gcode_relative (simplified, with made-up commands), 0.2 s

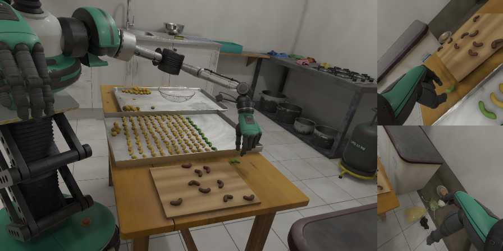R 488 -167 337, 0 0 -100, 100 0 0, 96, tips 15 -12 123, 21 106 124, 4 106 125, -13 107 122, -28 104 102. L 585 470 50, -1 1 -100, -79 62 1, 11, tips 15 -29 124, 15 -66 125, 7 -43 75, -10 -40 66, -22 -39 60. Base. Camera 903 -307 490, -54 74 -41, 76 63 13

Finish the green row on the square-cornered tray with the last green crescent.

T2 G91 G1 X-3.2 Y-3.8 Z-11.4 A0.0 B0.0 C0.0 S10.8
